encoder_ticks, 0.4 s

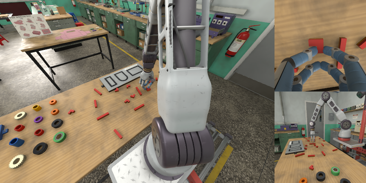R joints 31 32 123 2 24 -112, 671 -229 45, 2 0 -100, 17 99 1, 8, tips 18 -11 146, 18 12 147, -18 6 145, -18 -5 145. Torso joints 423. Base. Head -36 47. Camera 270 143 574, 55 -40 -74, -59 -81 0
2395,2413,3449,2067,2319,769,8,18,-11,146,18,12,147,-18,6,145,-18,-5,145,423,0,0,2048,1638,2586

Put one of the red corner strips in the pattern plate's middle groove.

2336,2432,3352,2065,2393,1019,0,18,1,141,18,-6,139,-18,-8,138,-18,8,138,423,0,0,2048,1639,2587
